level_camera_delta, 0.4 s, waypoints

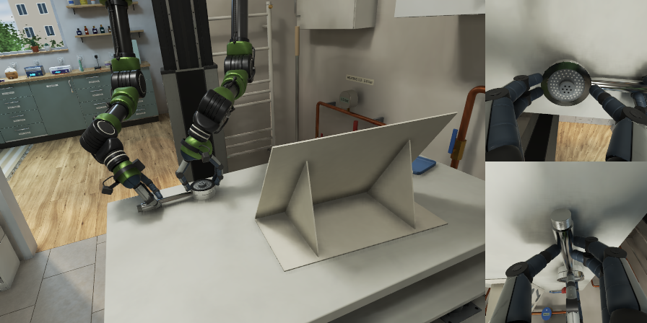R -286 457 740, 44 88 17, -37 1 93, 15, tips 0 -17 145, 12 17 146, -12 13 145. L -156 439 794, 1 100 0, -92 1 -38, 69, tips 0 44 143, 12 -43 145, -12 -42 144. Base. Camera 480, -3 43 90, 100 8 0

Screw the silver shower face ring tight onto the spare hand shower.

R500501500500500500485t500518493i500483493m500486494 L500500499500619501485t500492500i500506500m500505500 B500500500
